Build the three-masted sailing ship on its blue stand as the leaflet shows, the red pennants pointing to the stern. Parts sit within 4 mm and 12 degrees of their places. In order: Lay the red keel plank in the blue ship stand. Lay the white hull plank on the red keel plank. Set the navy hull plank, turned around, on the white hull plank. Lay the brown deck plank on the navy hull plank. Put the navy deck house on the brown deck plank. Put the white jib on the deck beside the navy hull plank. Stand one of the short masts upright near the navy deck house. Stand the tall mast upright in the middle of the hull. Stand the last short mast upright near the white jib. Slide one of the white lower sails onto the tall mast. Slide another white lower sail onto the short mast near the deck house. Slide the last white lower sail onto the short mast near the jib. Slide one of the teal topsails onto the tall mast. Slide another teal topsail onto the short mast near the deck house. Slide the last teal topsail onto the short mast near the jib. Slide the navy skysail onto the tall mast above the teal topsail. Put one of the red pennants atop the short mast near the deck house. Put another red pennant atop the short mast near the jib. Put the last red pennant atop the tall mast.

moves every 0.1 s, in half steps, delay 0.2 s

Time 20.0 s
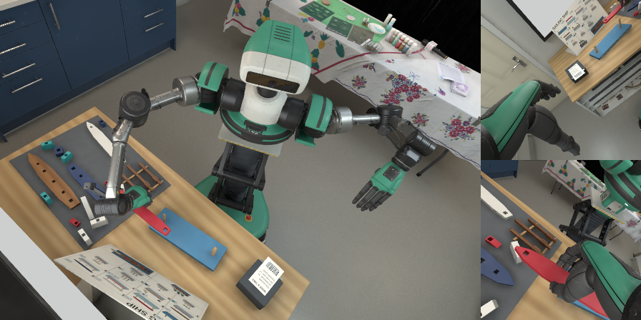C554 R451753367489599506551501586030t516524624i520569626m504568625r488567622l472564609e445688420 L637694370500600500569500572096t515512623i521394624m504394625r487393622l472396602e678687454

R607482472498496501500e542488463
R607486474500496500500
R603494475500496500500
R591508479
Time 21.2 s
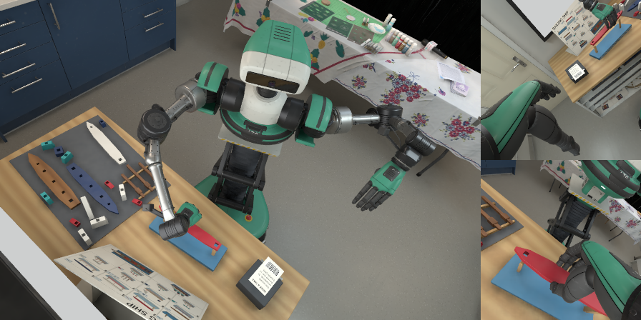C554 R490753357488599504546502589030t515524624i520568626m504568625r487567622l472564609e461689407 L637693370500600500569500572096t515512623i521394624m504394625r487393622l472396602e678687454

R500510498
R499512498
R499514498
R500514498
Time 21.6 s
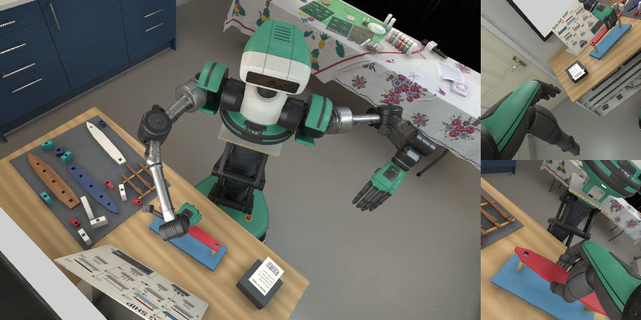C554 R490755357488599504546501589030t515524624i520568626m504568625r487567622l472564609e461690406 L637694370500600500569500572096t515512623i521394624m504394625r487393622l472396602e678687454

R500514500
R500518500
R500520500
R500514500
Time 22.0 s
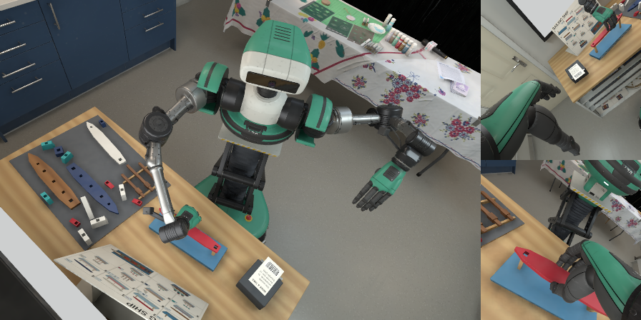C554 R490759357488599504546501589030t515524624i520568626m504568625r487567622l472564609e462691406 L637694370500600500569500572096t515512623i521394624m504394625r487393622l472396602e678687454

hold
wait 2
R500502500
R500504500
R498510500499500498500
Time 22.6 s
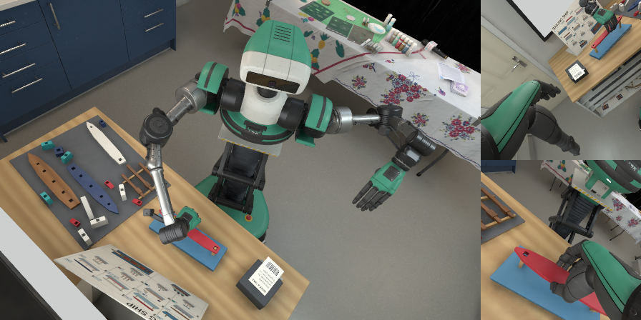C554 R490761357488599504546502589030t515524624i520568626m504568625r487567622l472564609e462692406 L637694370500600500569500572096t515512623i521394624m504394625r487393622l472396602e678687454

R498514500497500495500
R498522501
R500526500
R500530500
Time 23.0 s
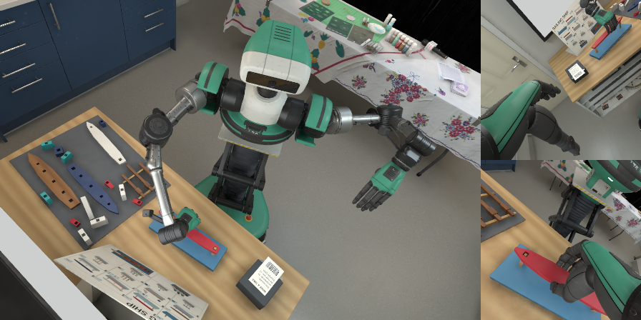C554 R490763356490599503546502589030t515524624i520568626m504568625r487567622l472564609e461694406 L637694370500600500569500572096t515512623i521394624m504394625r487393622l472396602e678687454

R500532500
R500534500
R500534500
R500530500
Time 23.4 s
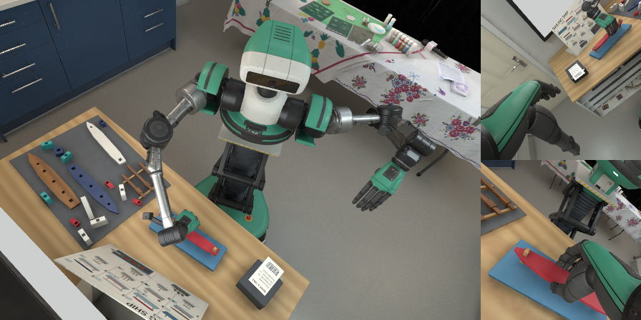C554 R490770357490599503546502589030t515524624i520568626m504568625r487567622l472564609e463697405 L637694370500600500569500572096t515512623i521394624m504394625r487393622l472396602e678687454

R500526500
R500516500
R500506500
hold
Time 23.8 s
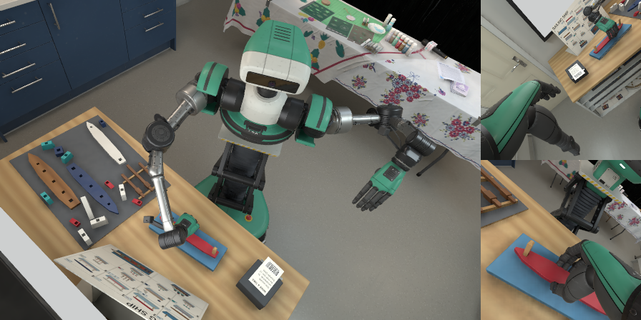C554 R490776357490599503546501589030t515524624i520568626m504568625r487567622l472564609e464700405 L637694370500600500569500572096t515512623i521394624m504394625r487393622l472396602e678687454

hold
Rt499520494i500488497m500495498r501497499
Rt500501500i500499500m500499500r500500501
Rt500499500i500501500m500501500r500501500l500501500
Rt500499500i500502500m500502500r500502500l500502500
Rt500499500i500502500m500502500r500502499l500503500
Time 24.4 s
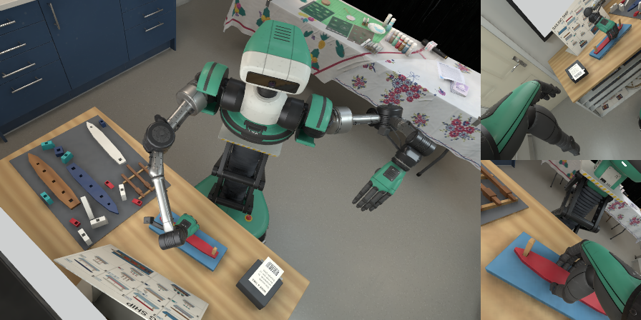C554 R490776357490599503546502589033t515521625i520570626m504569625r487568622l472564609e464700405 L637694371500600500569500572096t515512623i521394624m504394625r487393622l472396602e678687454

Rt500498500i500502500m500503500r500503500l500504500
Rt500493500i500507500m500509500r500508500l500512500
Rt500495500m500511500l500512500
Rt500498500i500504500m500510500
